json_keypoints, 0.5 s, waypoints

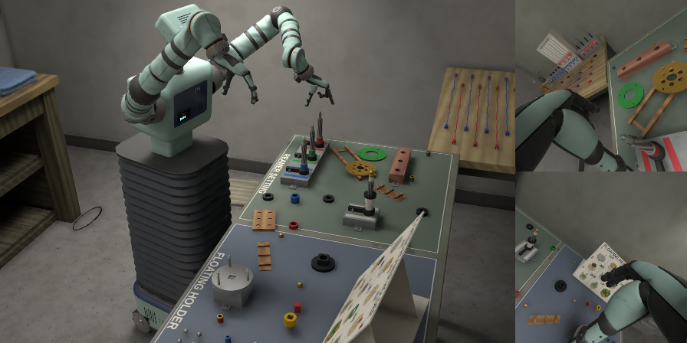R 579 -330 1366, 0 0 -100, 100 0 0, 81, tips 13 -10 103, 18 89 104, 3 90 105. L 486 283 1103, 0 0 -100, -75 -66 0, 59, tips 13 10 103, 13 -87 105, 5 -37 64. Base. Camera 1468 -1499 1952, -51 71 -49, 82 57 -3
{"right": {"points": [579.2, -330.2, 1486.0, 528.6, -330.3, 1366.2, 629.2, -330.5, 1365.9], "thumb": [12.7, -10.4, 103.3], "index": [17.8, 89.1, 104.3], "middle": [3.4, 89.7, 105.3]}, "left": {"points": [485.6, 283.0, 1222.8, 456.0, 256.8, 1102.7, 515.5, 309.3, 1102.8], "thumb": [12.5, 10.2, 103.3], "index": [13.2, -87.0, 104.6], "middle": [4.9, -36.6, 63.6]}, "base": [0.0, 0.0, 0.000]}

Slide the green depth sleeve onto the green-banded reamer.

{"right": {"points": [578.2, -328.0, 1486.6, 527.7, -327.7, 1366.7, 628.3, -328.1, 1366.6], "thumb": [12.6, -10.3, 103.3], "index": [17.8, 89.0, 104.3], "middle": [3.4, 89.6, 105.3]}, "left": {"points": [485.6, 285.2, 1222.4, 455.4, 258.7, 1102.6, 514.9, 311.3, 1102.3], "thumb": [12.7, 10.6, 103.3], "index": [13.3, -88.6, 104.4], "middle": [4.9, -36.5, 63.2]}, "base": [21.3, -29.6, 0.000]}
